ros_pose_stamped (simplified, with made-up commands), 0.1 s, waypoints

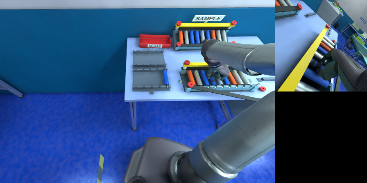R 559 -67 33, 0 0 -100, 36 -93 0, 8, tips 15 31 124, 15 63 125, 7 44 70, -10 40 62, -21 40 56. Base. Camera 6 177 573, 50 18 -85, 34 -94 0
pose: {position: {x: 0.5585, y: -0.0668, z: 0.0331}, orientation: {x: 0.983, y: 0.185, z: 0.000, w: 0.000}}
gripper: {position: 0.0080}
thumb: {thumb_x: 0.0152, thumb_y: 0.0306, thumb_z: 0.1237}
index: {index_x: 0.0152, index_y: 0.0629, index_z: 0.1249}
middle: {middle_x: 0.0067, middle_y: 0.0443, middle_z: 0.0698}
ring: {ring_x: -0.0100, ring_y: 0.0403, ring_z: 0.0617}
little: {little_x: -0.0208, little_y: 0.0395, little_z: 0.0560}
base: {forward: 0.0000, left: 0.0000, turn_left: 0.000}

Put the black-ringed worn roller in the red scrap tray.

pose: {position: {x: 0.5583, y: -0.0667, z: 0.0406}, orientation: {x: 0.981, y: 0.185, z: -0.050, w: 0.008}}
gripper: {position: 0.0000}
thumb: {thumb_x: 0.0172, thumb_y: 0.0503, thumb_z: 0.1171}
index: {index_x: 0.0183, index_y: 0.0434, index_z: 0.1180}
middle: {middle_x: 0.0067, middle_y: 0.0442, middle_z: 0.0668}
ring: {ring_x: -0.0100, ring_y: 0.0403, ring_z: 0.0588}
little: {little_x: -0.0208, little_y: 0.0395, little_z: 0.0540}
base: {forward: 0.0002, left: -0.0002, turn_left: 0.000}
